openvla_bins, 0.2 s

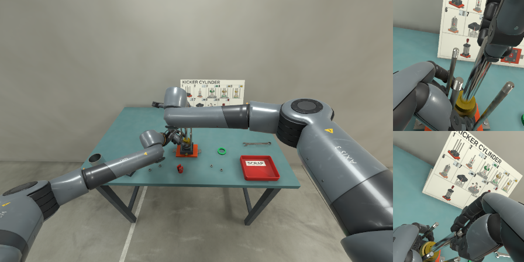R -51 -32 677, -1 74 68, 35 -63 69, 0, tips 16 38 122, 25 61 125, 6 48 123, -14 43 56. L -61 58 758, 72 47 51, 19 57 -80, 25, tips 18 -19 124, 26 -77 125, 6 -45 63, -14 -43 56. Base. Head 0 42. Camera 633, 0 -74 -67

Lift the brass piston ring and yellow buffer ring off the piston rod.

127 129 128 127 150 148 0 128 128 128 128 128 128 128 128 128 128 128 128 128 128 128 128 128 128 27 128 128 128 128 128 128 128 128 128 128 128 128 128 128 128 128 128
